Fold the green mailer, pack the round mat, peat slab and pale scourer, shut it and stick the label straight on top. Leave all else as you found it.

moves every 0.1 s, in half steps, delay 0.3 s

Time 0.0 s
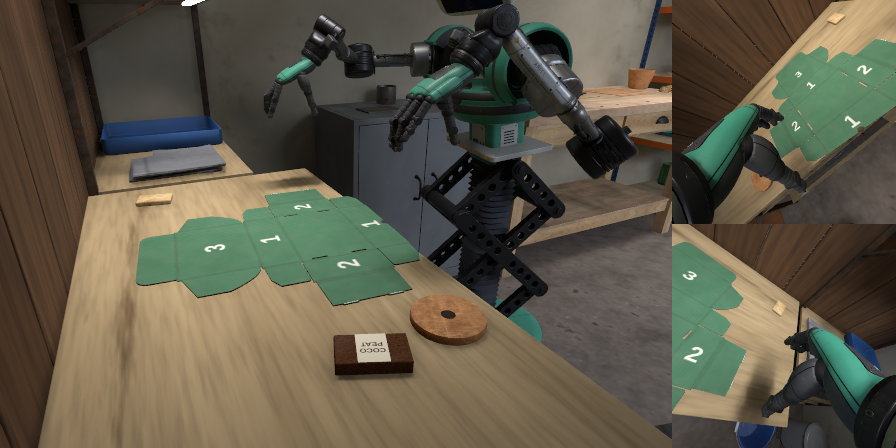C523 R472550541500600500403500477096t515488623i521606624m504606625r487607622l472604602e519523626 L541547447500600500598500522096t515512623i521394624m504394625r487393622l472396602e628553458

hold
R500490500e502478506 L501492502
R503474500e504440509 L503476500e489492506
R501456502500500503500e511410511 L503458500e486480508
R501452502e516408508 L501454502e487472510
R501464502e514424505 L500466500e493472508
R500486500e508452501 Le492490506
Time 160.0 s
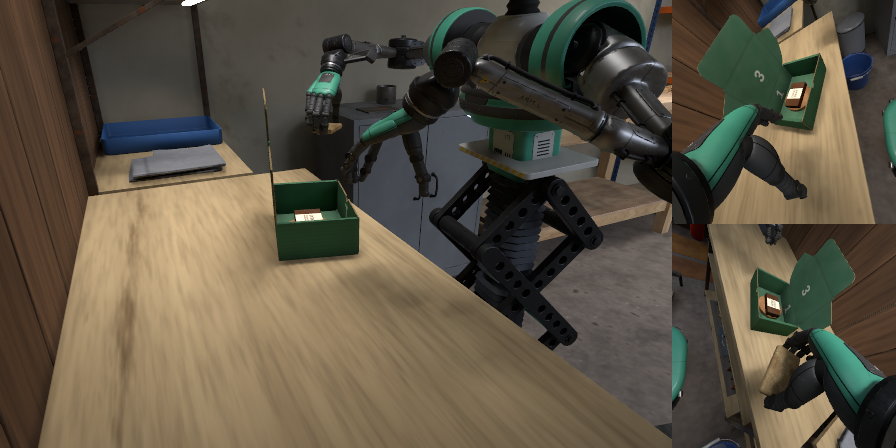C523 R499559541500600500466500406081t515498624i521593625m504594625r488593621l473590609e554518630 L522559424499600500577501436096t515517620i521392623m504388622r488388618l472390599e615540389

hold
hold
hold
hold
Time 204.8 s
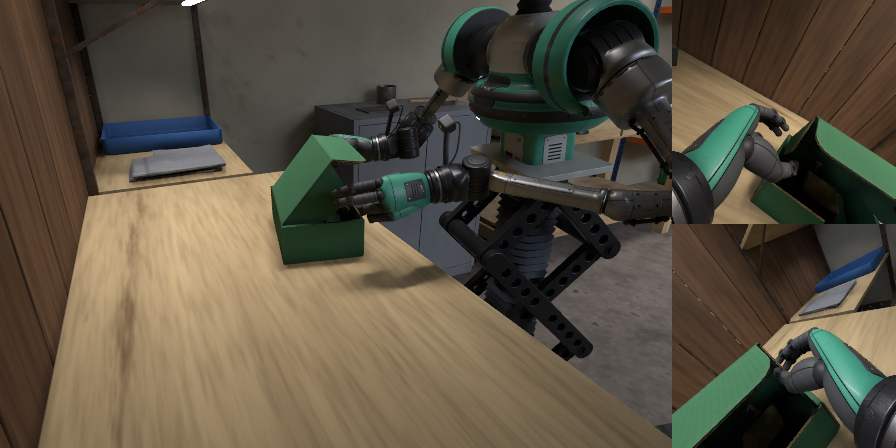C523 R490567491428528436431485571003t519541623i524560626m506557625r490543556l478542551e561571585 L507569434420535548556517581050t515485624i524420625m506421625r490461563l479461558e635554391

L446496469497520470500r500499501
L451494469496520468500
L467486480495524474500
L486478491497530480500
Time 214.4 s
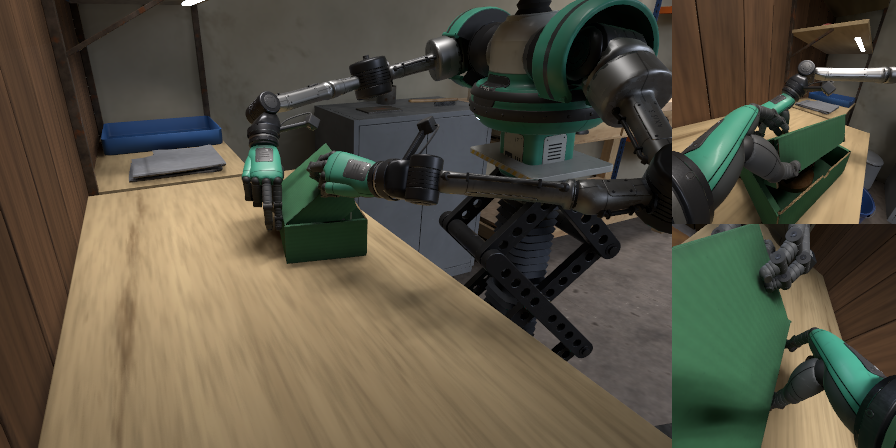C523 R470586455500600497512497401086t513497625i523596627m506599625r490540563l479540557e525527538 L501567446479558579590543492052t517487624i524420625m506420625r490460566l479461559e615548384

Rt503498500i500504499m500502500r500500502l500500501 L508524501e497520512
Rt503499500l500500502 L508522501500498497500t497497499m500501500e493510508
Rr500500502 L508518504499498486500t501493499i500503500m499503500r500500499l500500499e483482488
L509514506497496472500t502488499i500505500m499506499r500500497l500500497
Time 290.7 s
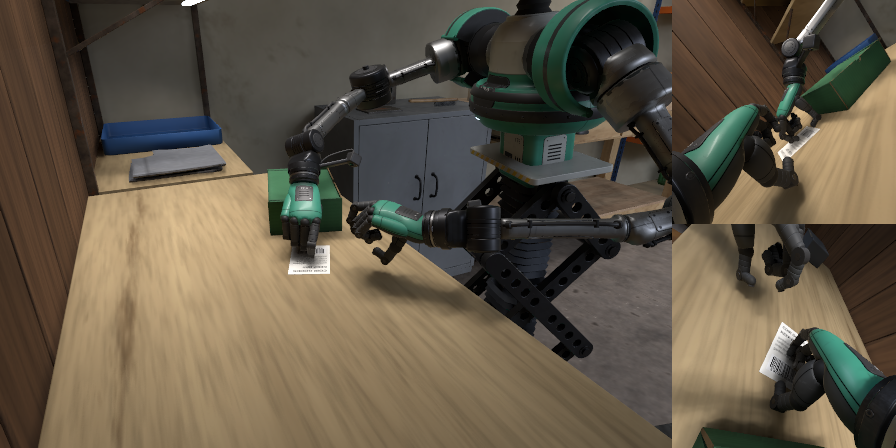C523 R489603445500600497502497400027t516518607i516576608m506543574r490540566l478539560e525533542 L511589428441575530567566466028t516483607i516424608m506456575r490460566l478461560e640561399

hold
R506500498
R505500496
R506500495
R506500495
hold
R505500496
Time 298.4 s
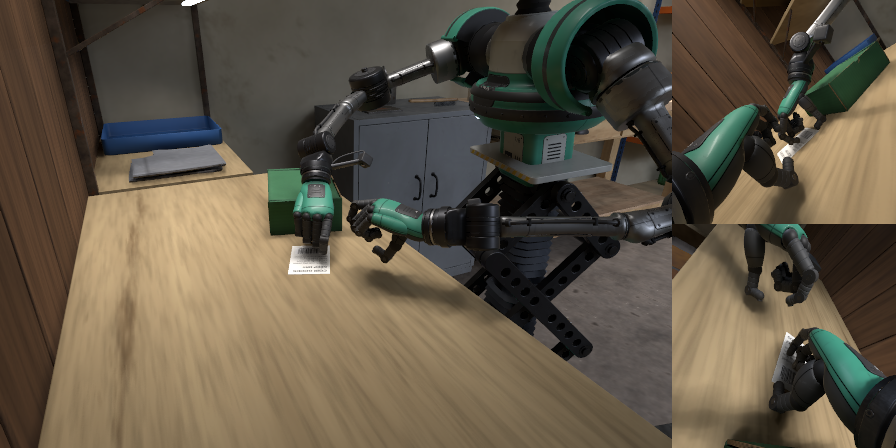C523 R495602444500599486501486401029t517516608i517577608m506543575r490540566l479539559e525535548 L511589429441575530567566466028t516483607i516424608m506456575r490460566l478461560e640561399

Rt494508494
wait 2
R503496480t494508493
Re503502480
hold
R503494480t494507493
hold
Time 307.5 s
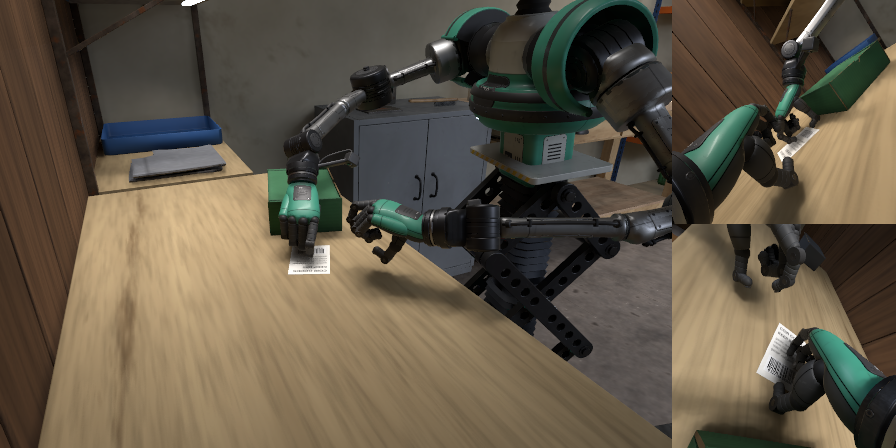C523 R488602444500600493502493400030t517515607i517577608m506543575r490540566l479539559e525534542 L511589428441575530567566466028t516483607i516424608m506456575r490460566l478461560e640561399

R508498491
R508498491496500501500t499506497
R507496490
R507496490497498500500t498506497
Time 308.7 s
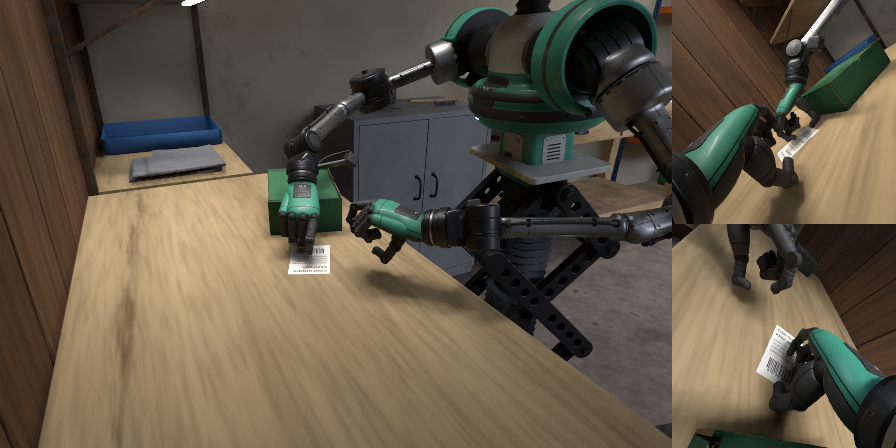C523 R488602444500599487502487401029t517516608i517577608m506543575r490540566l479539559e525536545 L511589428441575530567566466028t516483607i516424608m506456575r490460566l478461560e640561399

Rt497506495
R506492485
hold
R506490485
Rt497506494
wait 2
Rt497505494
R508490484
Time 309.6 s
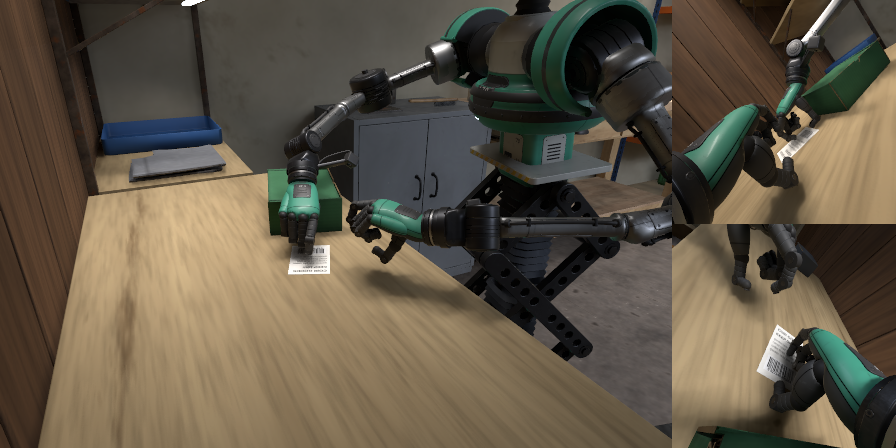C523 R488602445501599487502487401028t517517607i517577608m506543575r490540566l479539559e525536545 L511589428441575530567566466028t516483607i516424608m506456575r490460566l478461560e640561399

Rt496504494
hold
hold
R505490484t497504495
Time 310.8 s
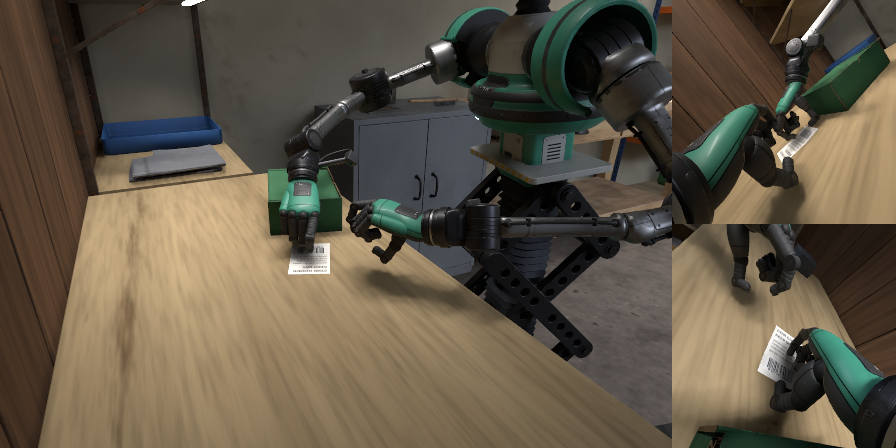C523 R488601445500599487502487401027t516518606i517577608m506543575r490540566l479539559e525535546 L511589428441575530567566466028t516483607i516424608m506456575r490460566l478461560e640561399

R505492486
R506492488
R506492491
R506492491
R503496500t501497501
R504492505t502495502
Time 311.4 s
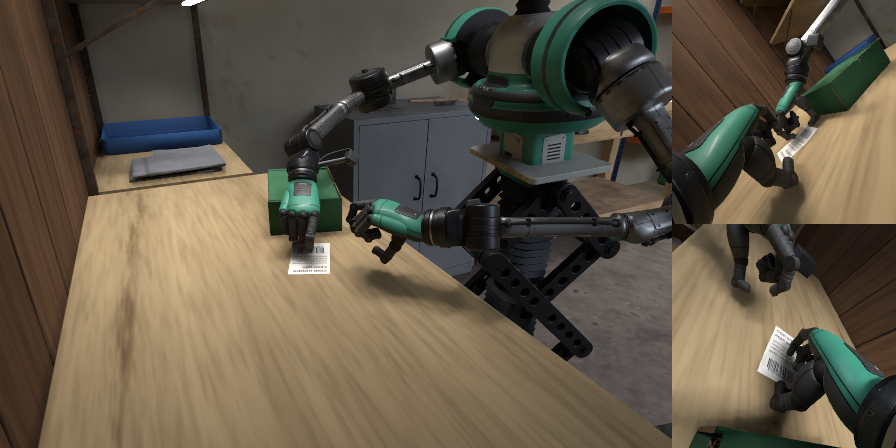C523 R488600445501599487502487401027t516518606i517577608m506543575r490540566l479539559e525535546 L511589428441575530567566466028t516483607i516424608m506456575r490460566l478461560e640561399

R503492508t502495502
R504494505
R504494499
hold
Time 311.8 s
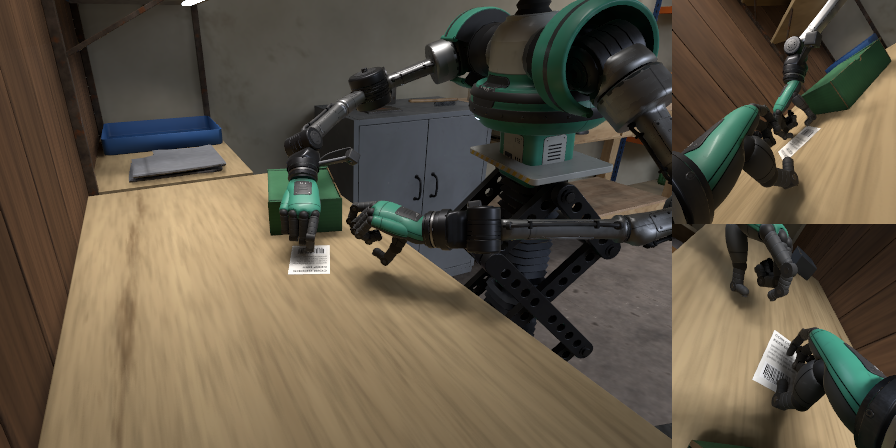C523 R489599443500599486503486401025t515520605i517577608m506543575r490540566l479539559e525535545 L511589427441575530567566467028t516483607i516424608m506456575r490460566l478461560e640561399

R503496500
hold
hold
hold
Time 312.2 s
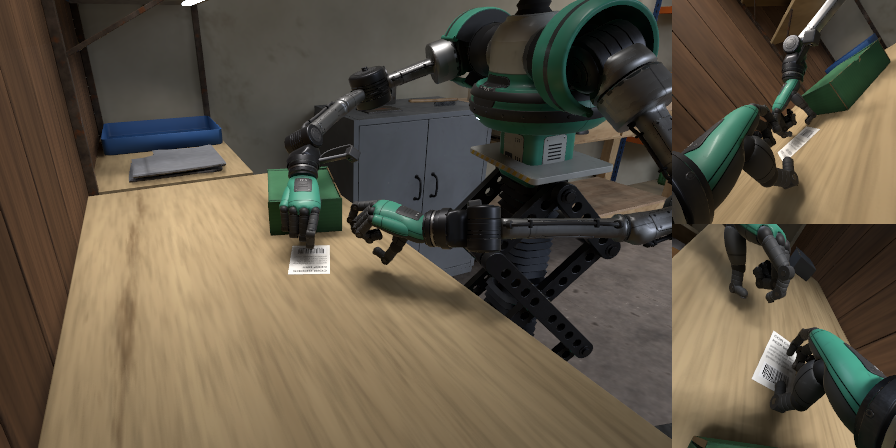C523 R489598443500599486503486401027t516518606i517577608m506543575r490540566l479539559e525534546 L512589428440575530567567467028t516483607i516424608m506456575r490460566l478461560e640561399

hold
Lt514493503i500493502m500500505r500500501
Lt538475501i501473509m499491529r499500517l500500504
Lt550455490i505449500m497449550r496473548l497492530
Lt538441475i509449489m498405530r493421546l487457544
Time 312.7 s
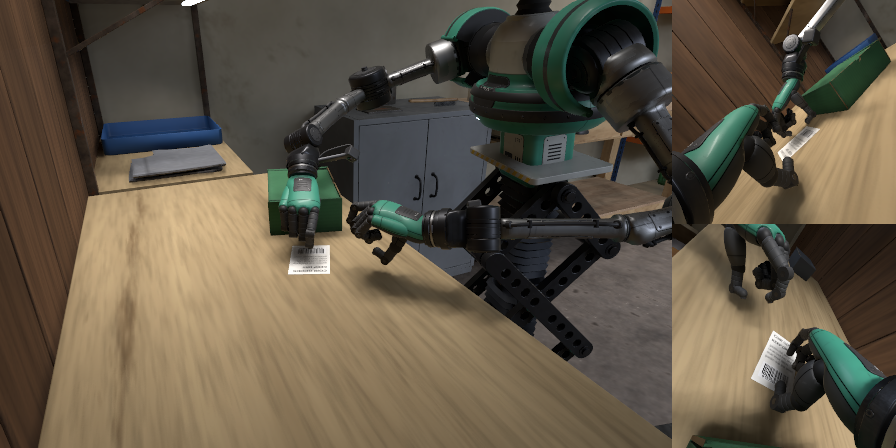C523 R489598443500599486503486401027t516518606i517577608m506543575r490540566l479539559e525534546 L511589428441575530567566467028t516483607i516424608m506456575r490460566l478461560e640561399

Lt508440468i508467485m500407498r493403514l480423522
Lt487455474i506484489r496425483l484428495
Lt489478485i503495496m501482487r500476488l494464486
Lt495498500i498510509m500499500r501497497l500489491
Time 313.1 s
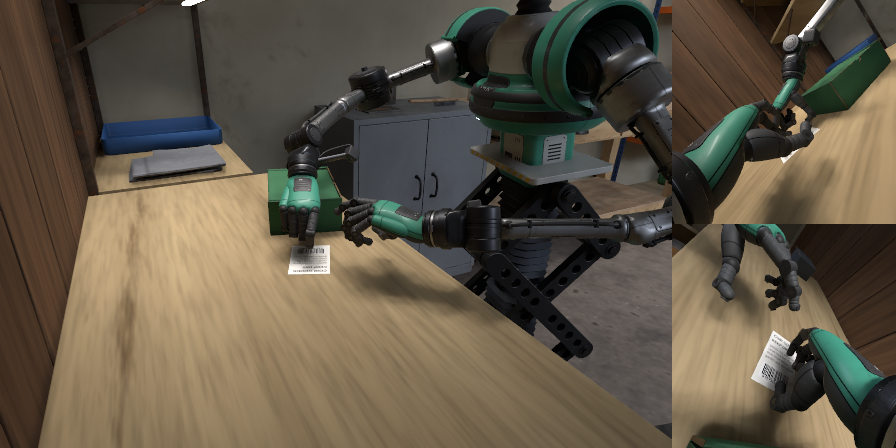C523 R489598443500599486503486401027t516518606i517577608m506543575r490540566l479539559e525534546 L511589428441575530567566466036t569441600i520374610m503406627r486432617l475451593e640561399

Lt497516511i491539525m499535517r501522512l501504503
Lt487530515i491569526m500586506r504570509l506536514
Lt475540508i495577513m502593470r506591474l514572498
Lt468541496i499552501m502562453r506568450l516569468
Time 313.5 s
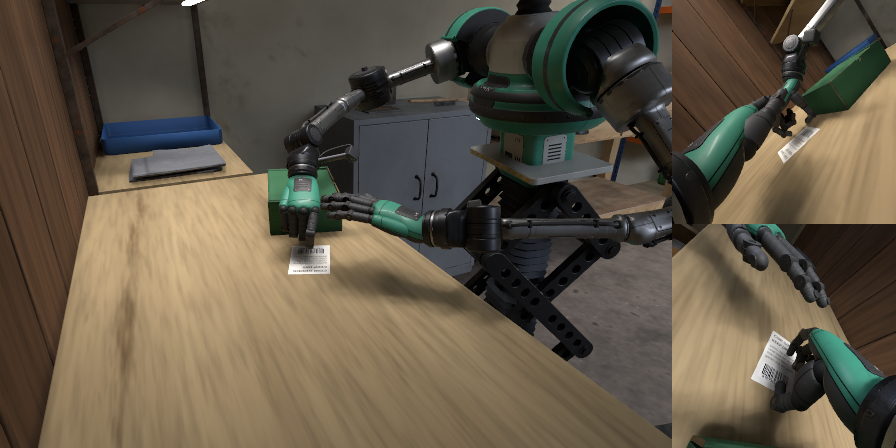C523 R489598443500599486503486401027t516518606i517577608m506543575r490540566l479539559e525534546 L511589428441575530567566466027t561399574i525362603m504352607r483363606l459382590e640561399

Lt477528493m502520466r503526455l505539460
Lt486514496i500505499r501503481l505509476
Lt495504498i500503499m500501494r500500494l503500491
R504500502 L502502503t499502499i501503499m500500495l501500495
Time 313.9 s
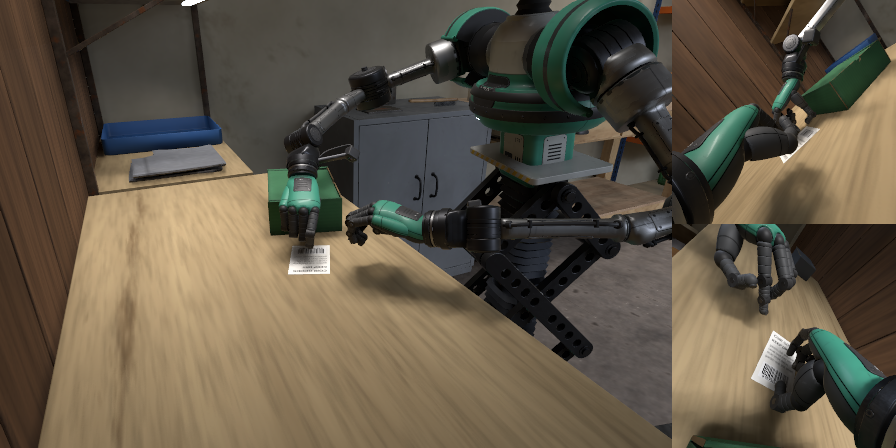C523 R489598443500599486503486401027t516518606i517577608m506543575r490540566l479539559e525534546 L511589428441575530567566466000t536439587i516443627m505453590r489457586l472453588e640561399

R504504505503500500500 L499504511t498502499i501504499
R504508509508500501500 L496506521501502502500t498502499m500500499
R504512512513500500500 L493508528501504502500t499501499
R503514510513500500500 L492508529501504502500t499500499
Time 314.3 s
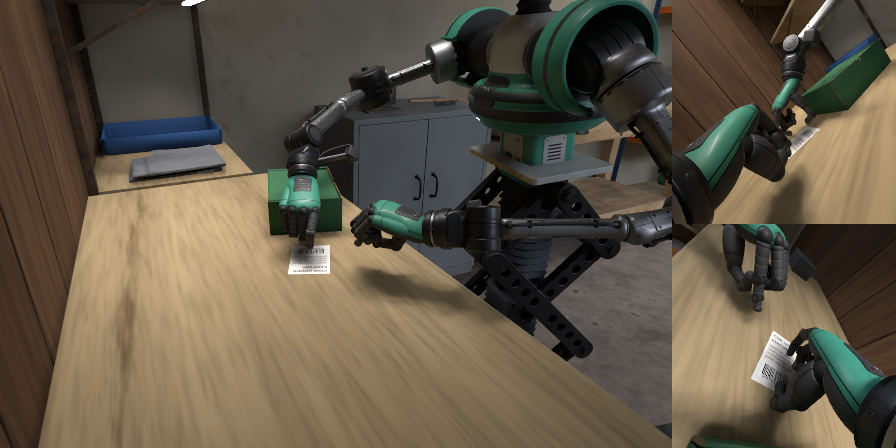C523 R489598443500599486503486401027t516518606i517577608m506543575r490540566l479539559e525534546 L511589428441575530567566466000t523455582i517450625m506456575r490460566l477462562e640561399

R503514508511500501500 L493510528e472510499
R505512504510500503500 L493510528501502502500e473510501
R506510501507500500500 L492512526501502502500e472512503
R506508501504500499500 L492510526501502502500e472516506
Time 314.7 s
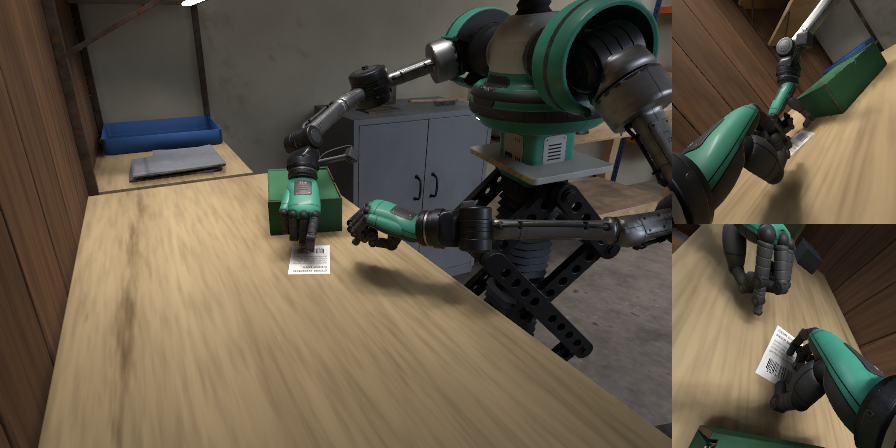C523 R489600445500600493503493400027t516518606i517577608m506543575r490540566l479539559e525533544 L509591433441574531566567466000t522456581i518452625m506456574r490460566l478462560e638563400

R504504499 L492512526501502502500e472516506
R503500498 L492512526e472516506
R504500495 L491512524498502501500
R504500495 L491514524498502501500
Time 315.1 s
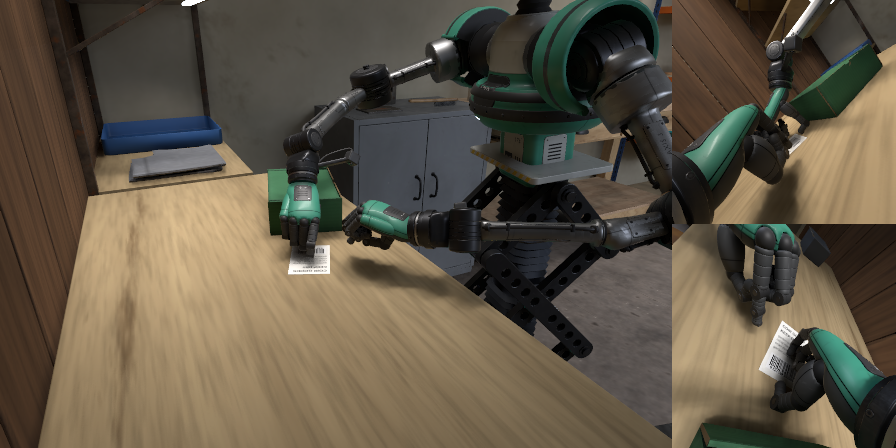C523 R489603445500600498503498400027t516518606i517577608m506543575r490540566l479539559e525533542 L507593438441573533565568465000t521456581i518452625m506456574r490460566l478462560e635565401

R505500496i499500500 L490516523
L490518520
L494512512
Rt500501500
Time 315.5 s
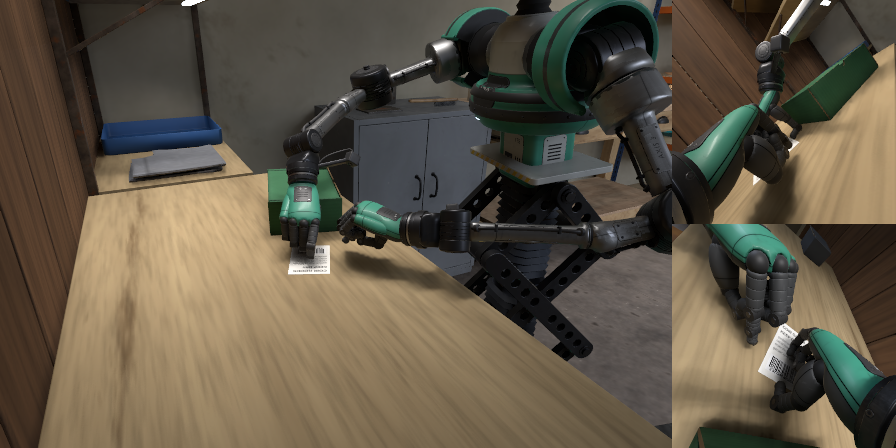C523 R489603445500600498503498400028t516517606i517576608m506543575r490540566l479539559e525533540 L505595443440573533564568464000t521456581i518452625m506456574r490460566l478462560e632567402

hold
hold
hold
hold
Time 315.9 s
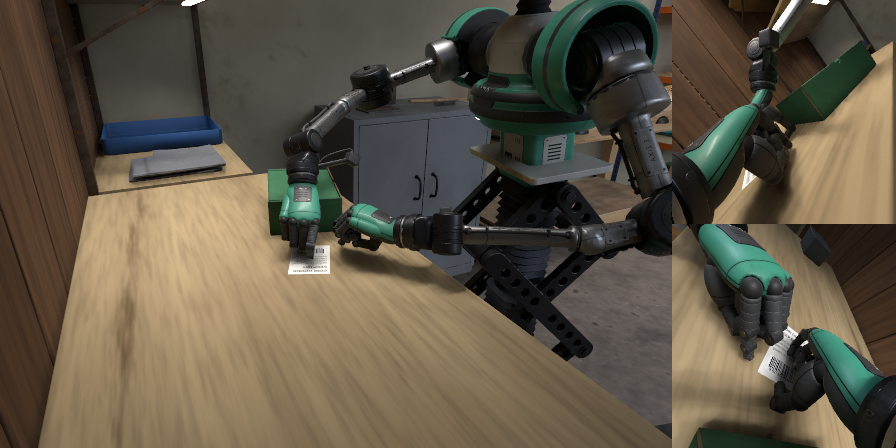C523 R488603445500600499503499400028t516517607i516576608m506543575r490540566l479539559e525533540 L503598446440573533564568464000t521456581i518452625m506456574r490460566l478462560e629569404

Rt500501499 L502502496
hold
hold
Rt500502499
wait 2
R506500495498500501500
R505500494497500500500
R506500491496500501500
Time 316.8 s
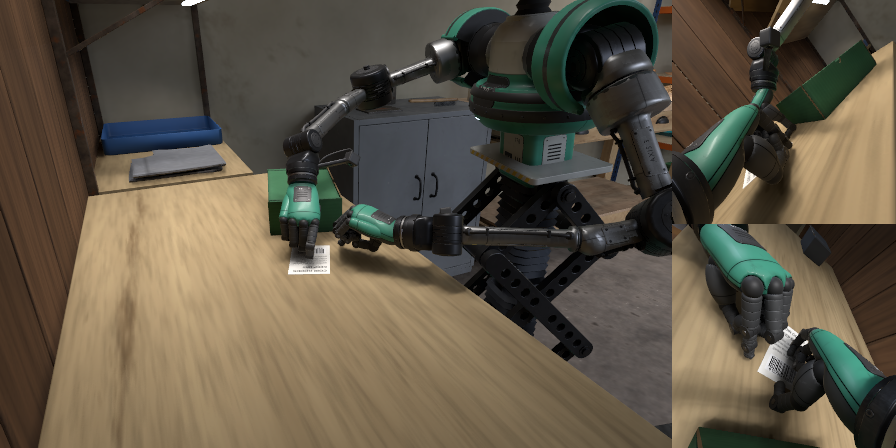C523 R488603445500600499503499400028t516517606i516576608m506543575r490540566l479539559e525533540 L503598446440573533564568464000t521456581i518452625m506456574r490460566l478462560e630569404

R507498490494500499500
R506498488493500500500
R507498487
R506498488493500500500t499503499
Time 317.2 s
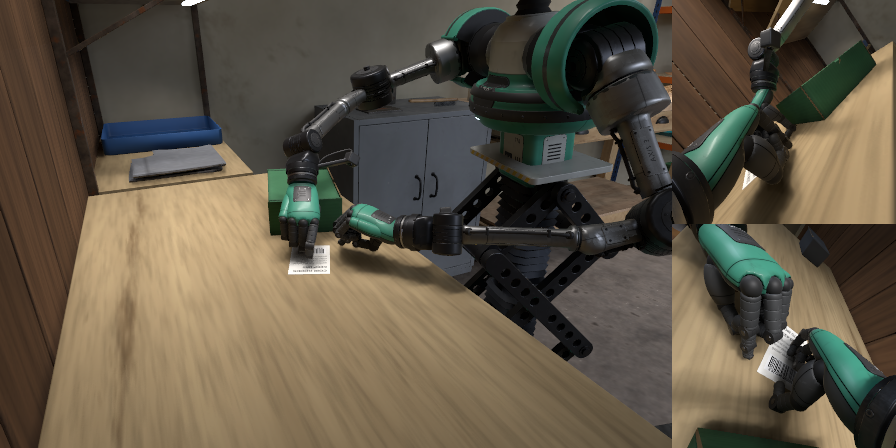C523 R488603444500600497503497400029t517517607i516576608m506543575r490540566l479539559e526534540 L503598446440573533563568464000t521456581i518452625m506456574r490460566l478462560e630569404

R507498490
R507498490494500499500t498505498e506504488
R507498490494500499500
R507496490t497506497
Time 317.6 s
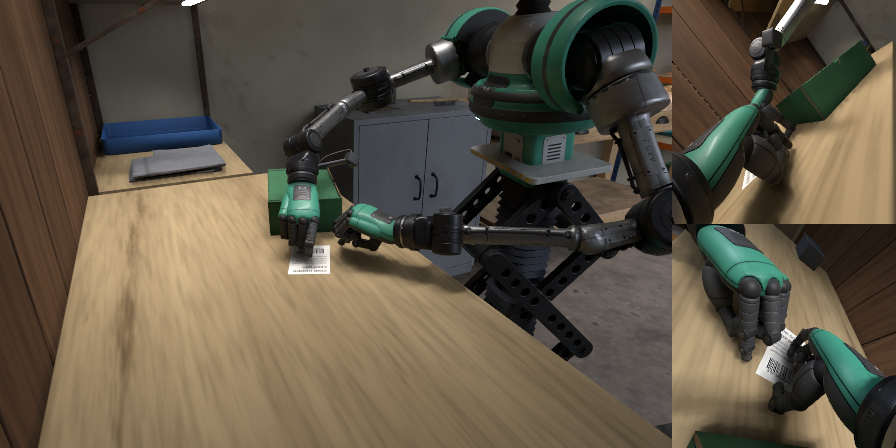C523 R488602444500600493502493400030t518515607i516576608m506543575r490540566l479539559e526534541 L503598446440573533563568464000t521456581i518452625m506456574r490460566l478462560e629569404

R507496490496500501500
R507494490t497507497
Rt497507496
Rt497507496
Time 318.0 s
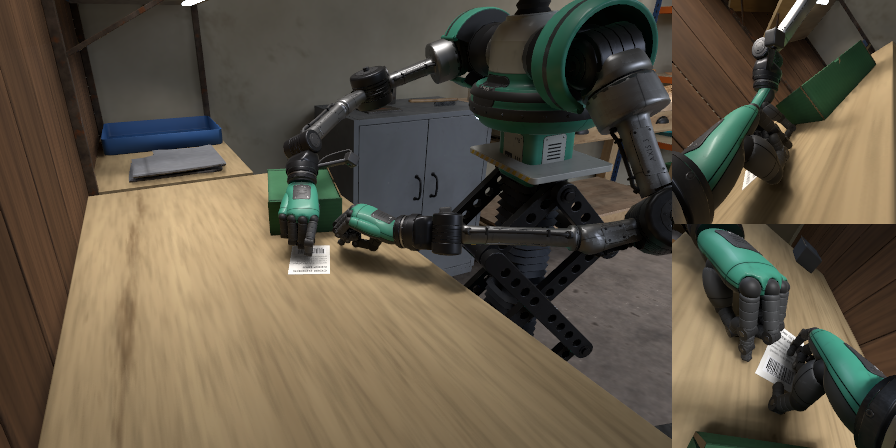C523 R488602444500600491502491400030t517515608i516576608m506543575r490540566l479539559e525534543 L503598446440573533563568464000t521456581i518452625m506456574r490460566l478462560e629569404

R507492487
R507492487t496507495
hold
hold
Rt497507494
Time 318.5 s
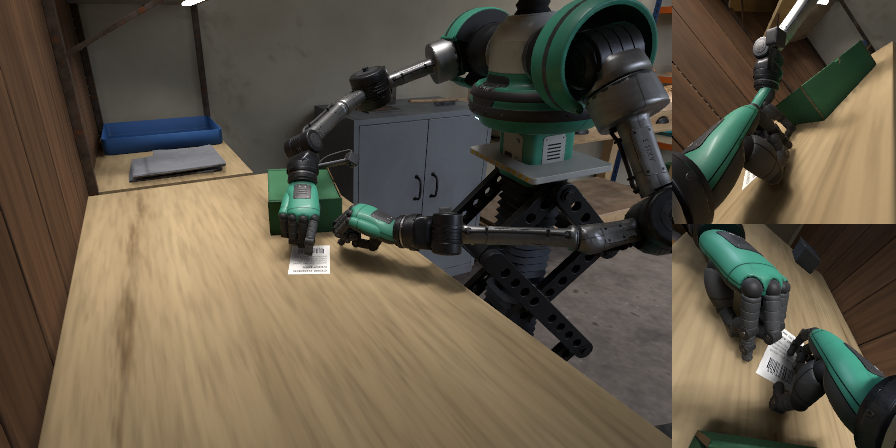C523 R488602444500600490502490400029t517516608i516576608m506543575r490540566l479539559e525534543 L503598446440573533563568464000t521456581i518452625m506456574r490460566l478462560e630569404

hold
R506490485
hold
Rt496506494
R506490485
Rt496506493
hold
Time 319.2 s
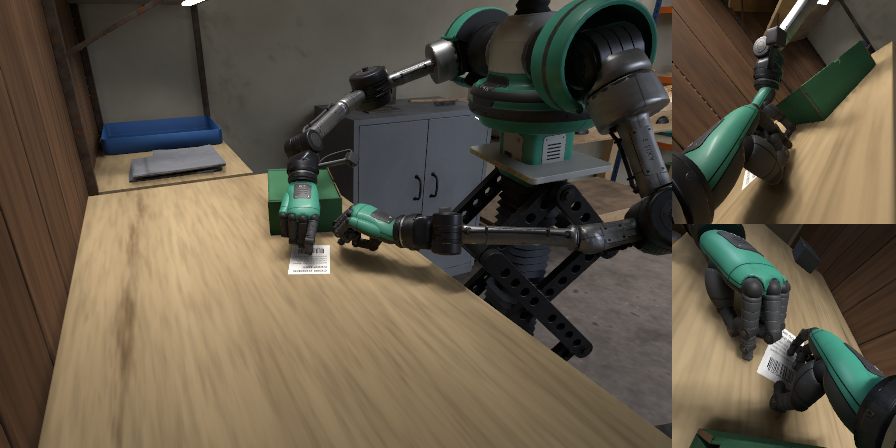C523 R488602444500600490502490400028t516517607i516576608m506543575r490540566l479539559e525534544 L503598446440573533563568464000t521456581i518452625m506456574r490460566l478462560e630569404

hold
hold
R507490482
Rt497504495
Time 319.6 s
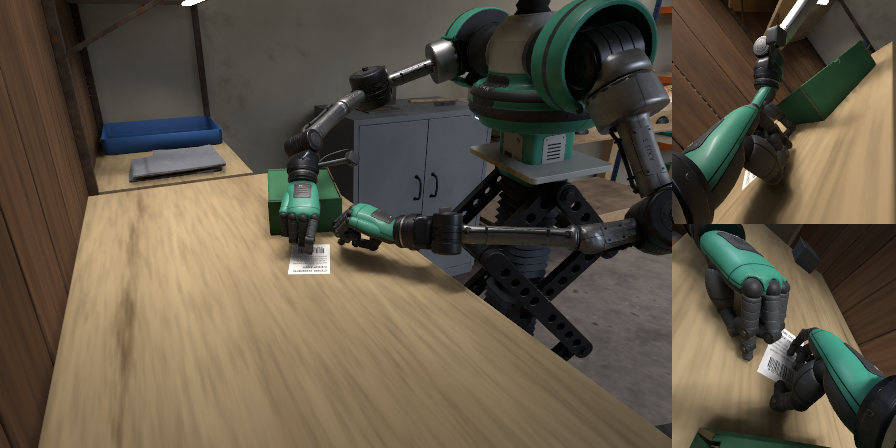C523 R488601445500600490501490400027t516518607i516576608m506543575r490540566l479539559e525534544 L503598447440573533563568464000t521456581i518452625m506456574r490460566l478462560e630569404

hold
hold
R507490482496498501500 L498502497
R507488482t496503496 L495502496
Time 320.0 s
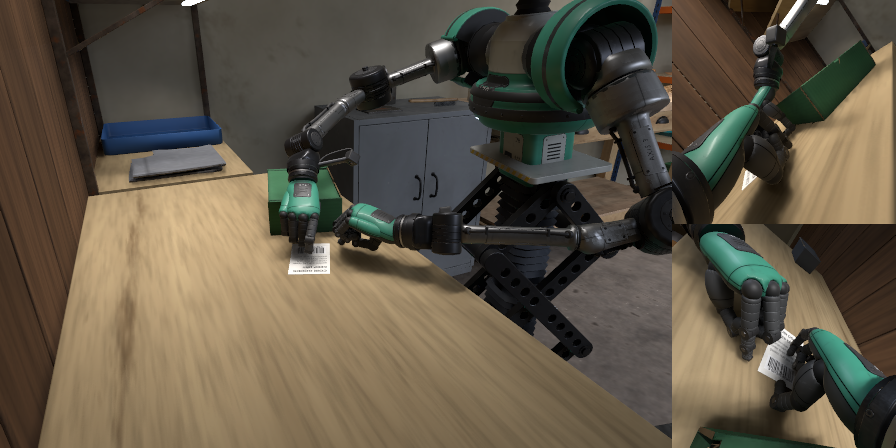C523 R488601445500600490501490400026t516519606i516576608m506543575r490540566l479539559e525534544 L503598447440573533563568464000t521456581i518452625m506456574r490460566l478462560e630569404

R505488484493498500500 L492502496
R506490485 L492504496
R505492486493500500500 L492504496
R505492486 L494504495
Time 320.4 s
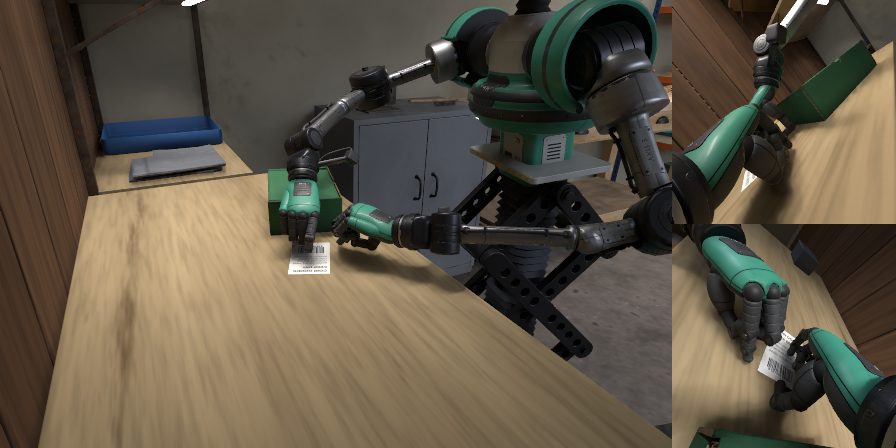C523 R488600445500599489502489401027t516518606i516576608m506543575r490540566l479539559e525534545 L502598447440573533563568464000t521456581i518452625m506456574r490460566l478462560e629569404

R505494486t497503496 L496502495
R505494486 L498502497
Rt497502497
R504496489
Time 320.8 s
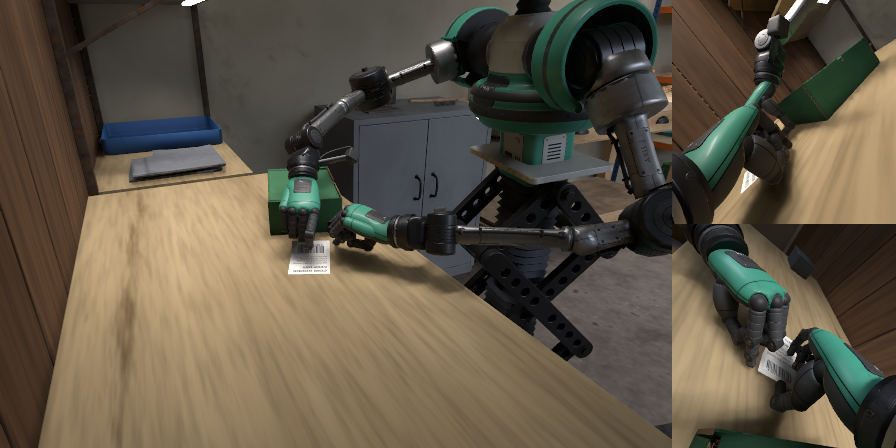C523 R488599444500599485502485401027t516518606i516576608m506543575r490540566l479539559e525535546 L501598447440573533563568464000t521456581i518452625m506456574r490460566l478462560e627570404

hold
Rt497501497
Rt498500498
L500502497
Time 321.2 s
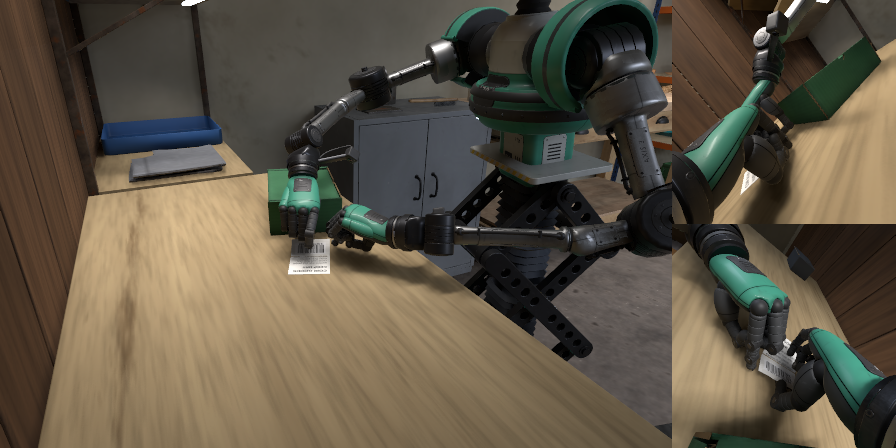C523 R488598444500599485502485401026t515519606i516576608m506543575r490540566l479539559e525534546 L500598446440573533563568464000t521456581i518452625m506456574r490460566l478462560e626570404

R506498491497498500500 L500502500
R506496491t498500498 L498502501
R504496492496500501500t498500498 L498502501
R504494492t499500498 L496502498
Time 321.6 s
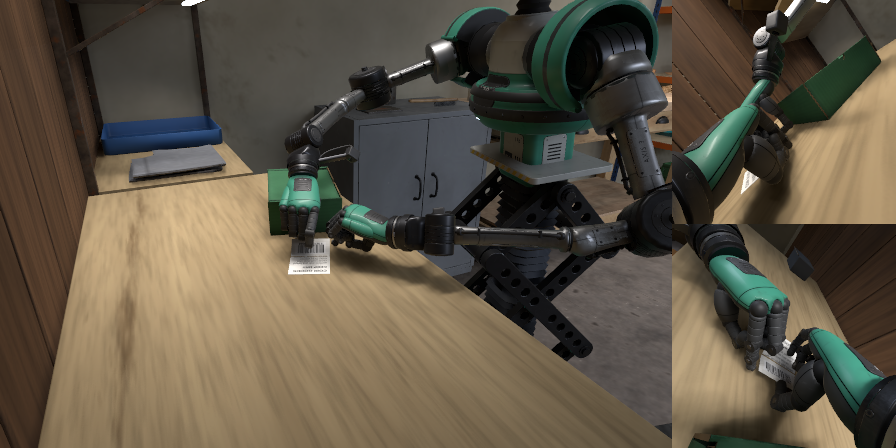C523 R489598443500599485502485401026t515519606i516576608m506543575r490540566l479539559e525534546 L500598446440573533563568464000t521456581i518452625m506456574r490460566l478462560e626570404

R504496492497500500500t499500498 L496502498
R504496492497500500500 L496502498
Rt499500498 L497502500
L497502500
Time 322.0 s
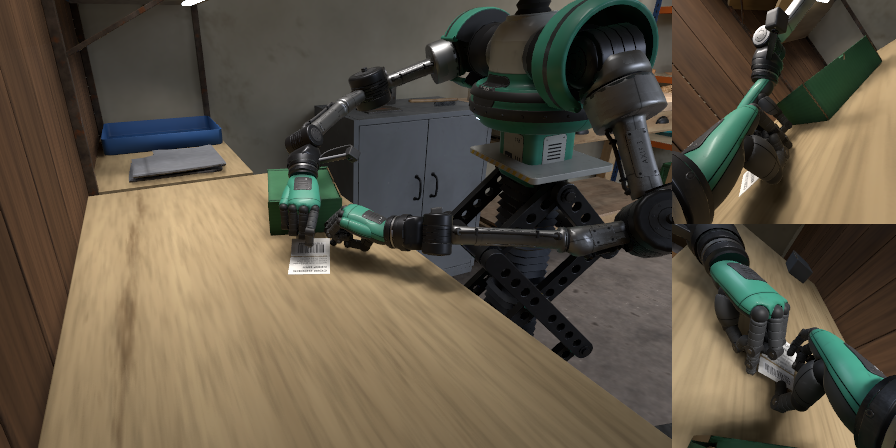C523 R489597443500599483502483401027t515518606i516576608m506543575r490540566l479539559e525535547 L499598447440573533563568464000t521456581i518452625m506456574r490460566l478462560e626570404

hold
Rt500500498
hold
hold
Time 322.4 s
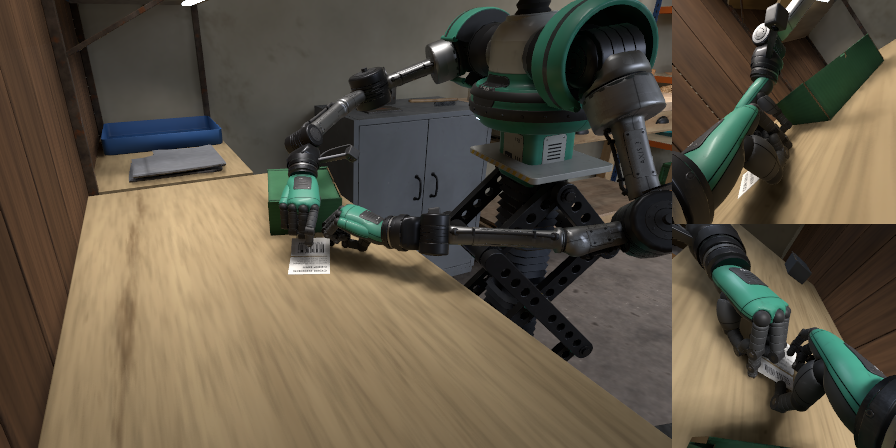C523 R489597443500598482502482402027t515518606i516576608m506543575r490540566l479539559e525535547 L498598447440573533564568464000t521456581i518452625m506456574r490460566l478462560e624571404

R505498494 L500500497
L498500497
R506496495
R506494498497500500500 L499502498
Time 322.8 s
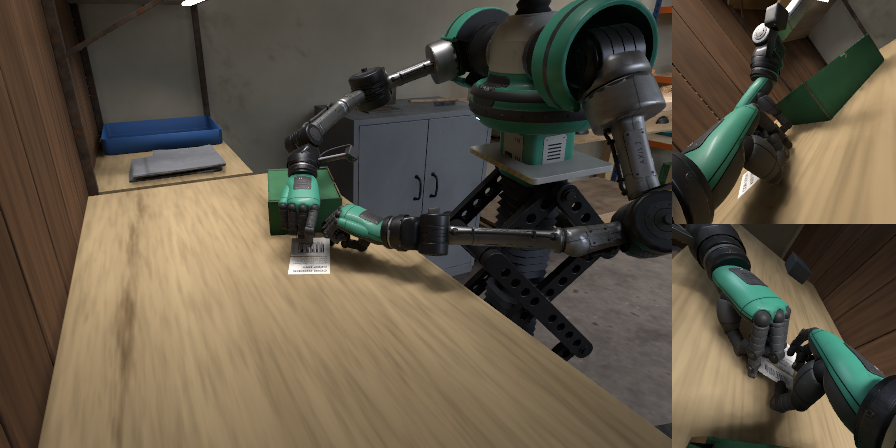C523 R488597443500598482502482402027t516518606i516576608m506543575r490540566l479539559e525535547 L498598447440573533563568464000t521456581i518452625m506456574r490460566l478462560e624571404

R506494501t500499498 L498502497
R504494505496500501500
R503494508t501499499 L499500498i499499500
R504494509497500500500 L502500499
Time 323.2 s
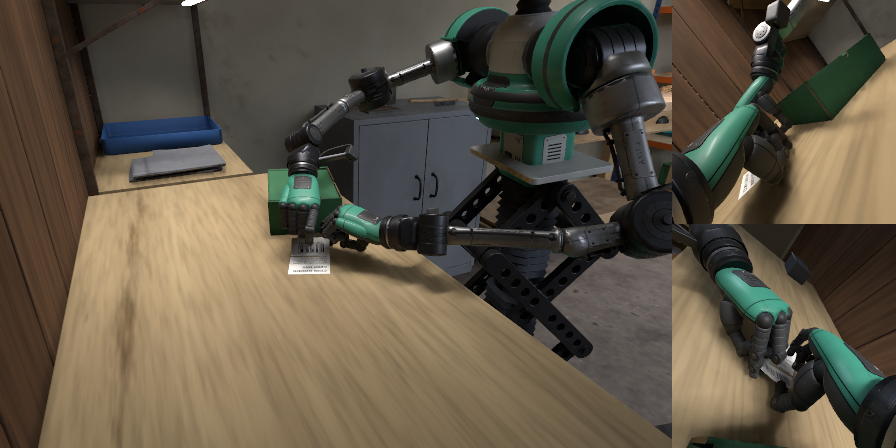C523 R489597443500598482502482402027t515518606i516576608m506543575r490540566l479539559e525535547 L497598447440573533563568464000t521456581i518454624m506456574r490460566l478462560e624571404

R503492510497500500500 L502500499i500499500
R504490512t501498499
Rt500499500 Li500498501
hold
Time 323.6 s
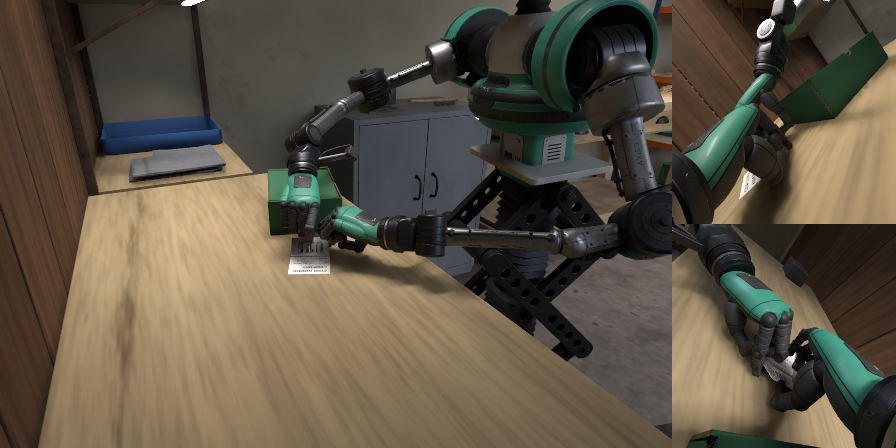C523 R489596443501598479502479402027t516518606i516576608m506543575r490540566l479539559e525536549 L496598446440573533564568464000t521456580i518454624m506456574r490460566l478462560e623571404

hold
hold
hold
hold
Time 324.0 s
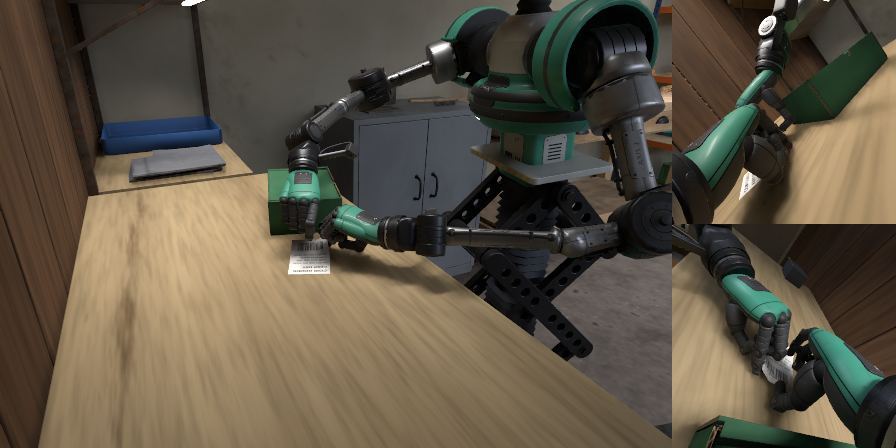C523 R489595445500598478503478402027t516518606i516576608m506543575r490540566l479539559e525536551 L496598446440573533564568464000t521456580i518453624m506456574r490460566l478462560e623571405

L501500502
hold
hold
hold
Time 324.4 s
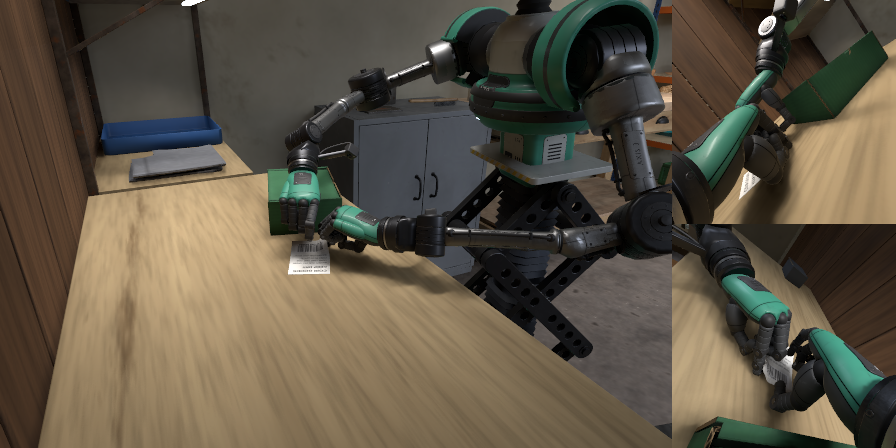C523 R489595444501598479503479402027t516518606i516576608m506543575r490540566l479539559e525536551 L496598446440573533564568464000t521456580i518452624m506456574r490460566l478462560e623571405

R504504502503500500500 L503500500502496503500
R502508503506500501500 L504500502504492505500
R504514505508500501500 L504500502504490505500
R502516506508500501500 L504500499502490506500
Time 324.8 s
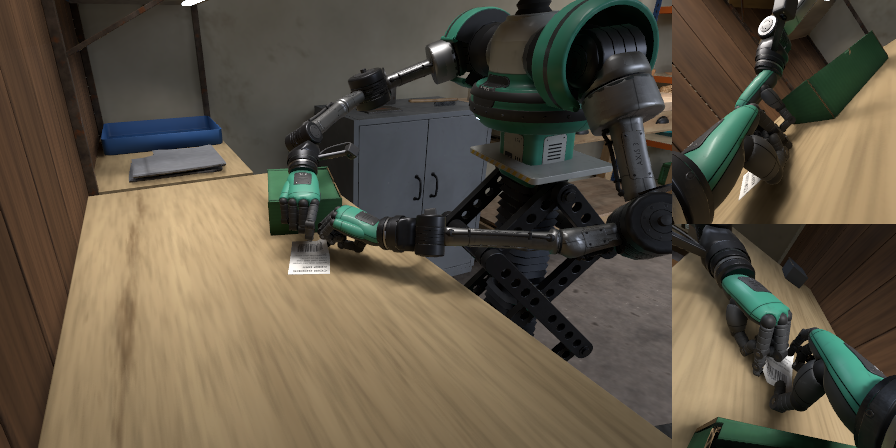C523 R489595444501598479503479402027t516518606i516576608m506543575r490540566l479539559e525536551 L496598446440573533563568464000t521456580i518452624m506456574r490460566l478462560e623571405

R502518503508500501500 L503500500503490508500
R501518502506500501500 L504500502503490508500
R504516502 L504500502
R502512503
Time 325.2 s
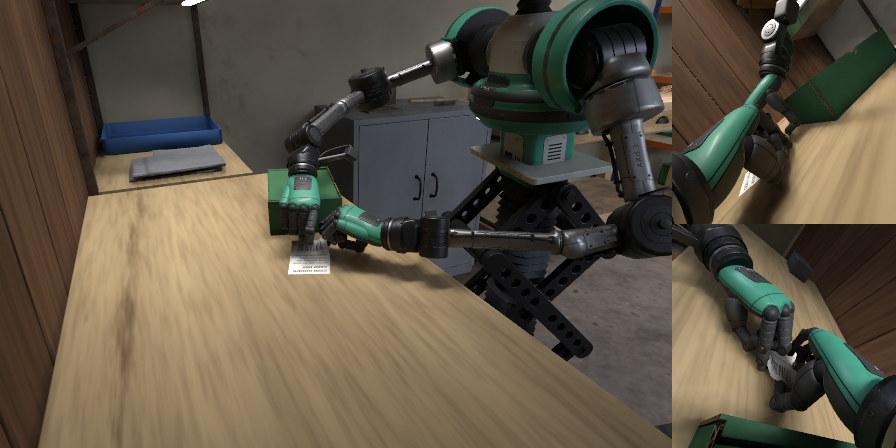C523 R488598445500599484503484401027t516518606i516576608m506543575r490540566l479539559e525536549 L496598446435570531563572470000t521456580i518452624m506456574r490460566l478462560e625573408

R503506498
R504504495
R505502494
R505500496
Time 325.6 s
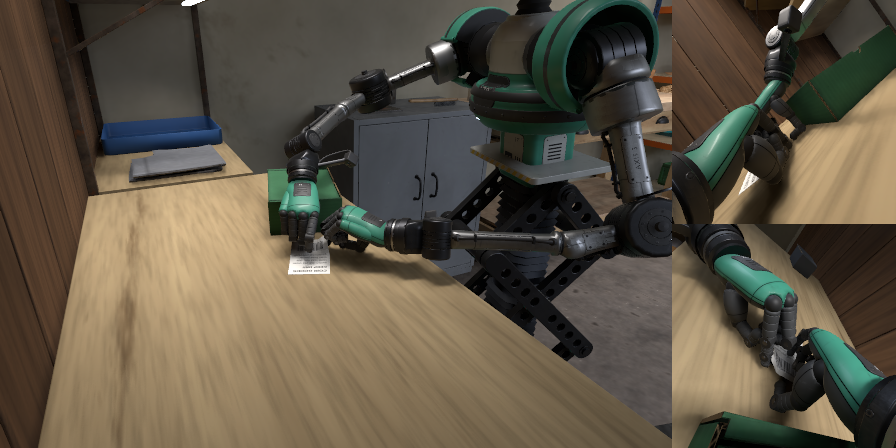C523 R488601446500599486503486401027t516518606i516576608m506543575r490540566l479539559e525537547 L496598446433568529562573473000t521456580i518452624m506456574r490460566l478462560e627575412

R505500496
R504500495
Rt500499500
hold
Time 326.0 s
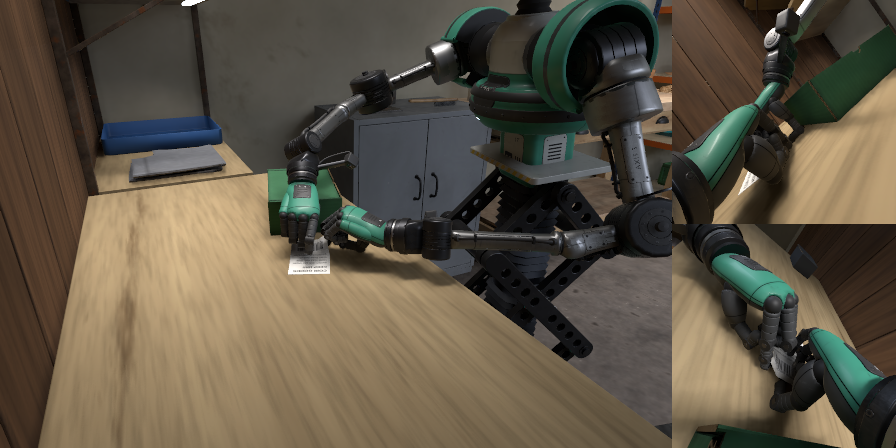C523 R488602444500599486503486401027t516518606i516576608m506543575r490540566l479539559e526537546 L496598446433568529562573473000t521456580i518452624m506456574r490460566l478462560e627575412

hold
R504498499
R505498496497500500500e503500485
R504496492494500499500
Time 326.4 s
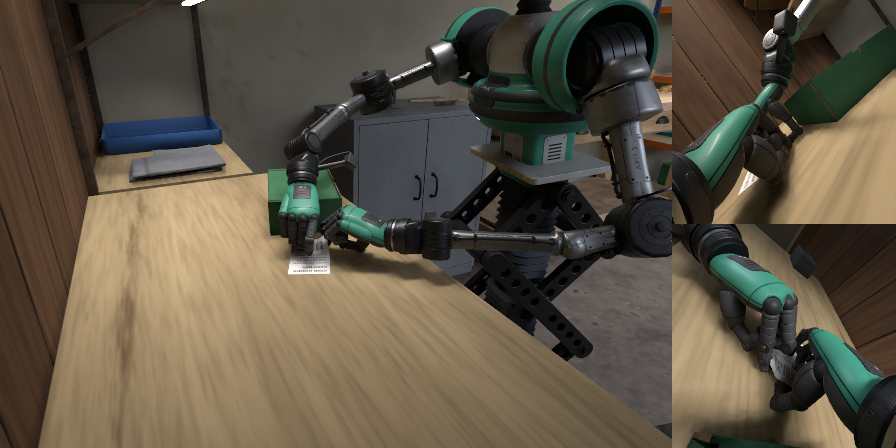C523 R488602443500599486503486401028t516517606i516576608m506543575r490540566l479539559e526537545 L496598446433568529562573473000t521456580i518452624m506456574r490460566l478462560e627575412

R504496492
R504496492493500500500
R504494492493500500500
R504492495493502500500
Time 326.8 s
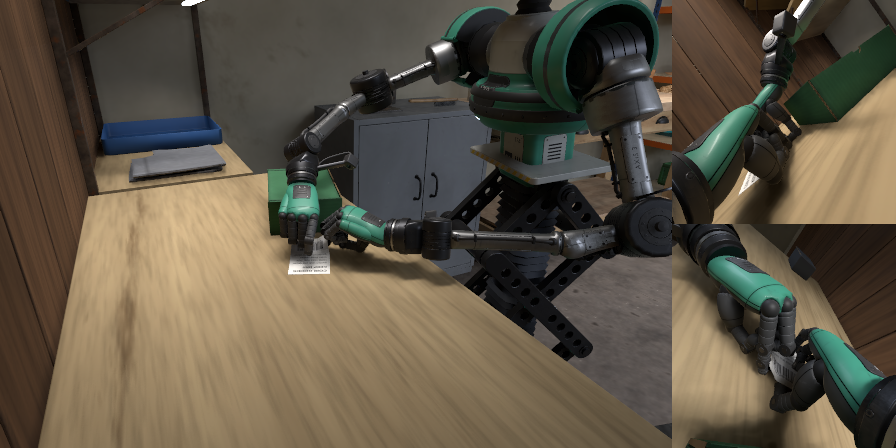C523 R488601442501599484503484401028t516517606i516576608m506543575r490540566l479539559e526536545 L496598446433568529562573473000t521456580i518452624m506456574r490460566l478462560e627575412

R505490494493500500500
hold
R504498499
hold
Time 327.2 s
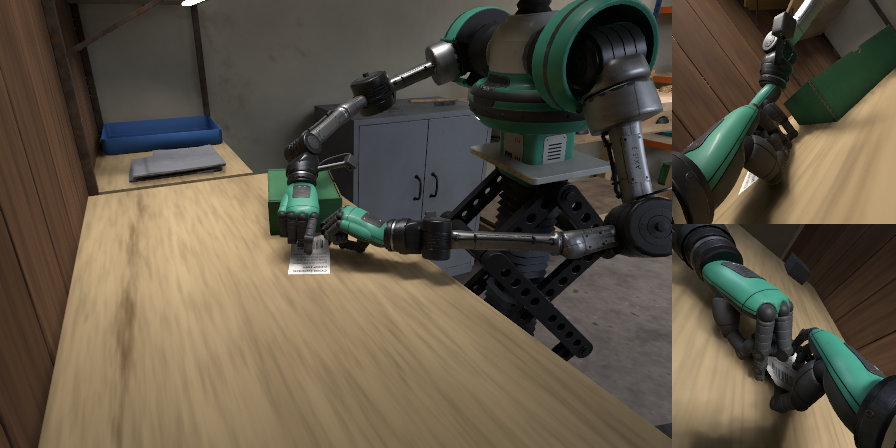C523 R488600440501598479502479402028t516517606i516576608m506543575r490540566l479539559e526538544 L496598446433568529562573473000t521456580i518452624m506456574r490460566l478462560e627575412

hold
L510500500
L519498498
L529494495499502498500e509486478
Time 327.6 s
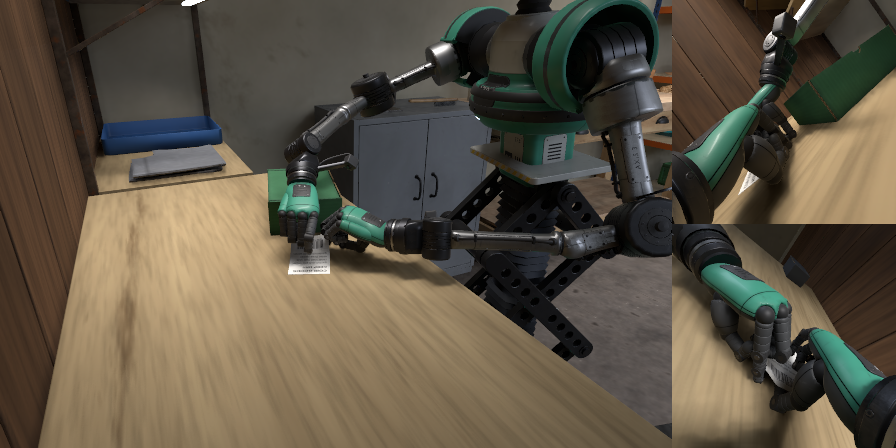C523 R488600440501597478503478403028t516517606i516576608m506543575r490540566l479539559e527538544 L496598446433568529562573473000t521456580i518452624m506456574r490460566l478462560e627575412

L537490492499504496500
R503492500496502501500 L543480480498504494500
R503484500490502500500 L547474469498504494500
R503480500484500499500 L546470462496506495500
